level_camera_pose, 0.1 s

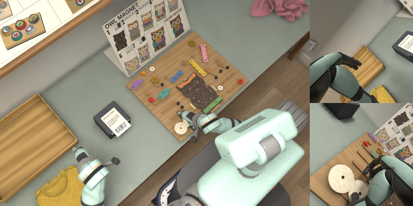R 164 1393 474, 0 100 0, -67 0 74, 30, tips 13 10 91, 13 68 92, 6 37 62. L -211 1141 247, 0 100 0, 67 0 -74, 81, tips 13 10 103, 18 -89 104, 3 -90 105. Base. Camera 1431, 2 93 38, 100 -2 0
R541848368500600500433500574030t500500500i500500500m500500500 L447785312500600500567500426081t500500500i500500500m500500500 B500500500

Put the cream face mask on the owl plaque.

R541849368500600500433500574029
